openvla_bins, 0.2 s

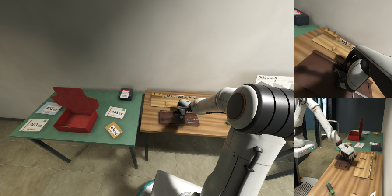R 260 130 900, -16 69 70, 6 -71 71, 11, tips 24 44 154, 25 90 157, 9 62 104, -14 56 89, -31 56 82. Base. Camera 741, 0 -72 -69

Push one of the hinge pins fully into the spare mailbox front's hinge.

128 128 128 128 128 128 21 128 128 128 128 128 128 128 128 128 128 128 129 129 127 129 128 128 128
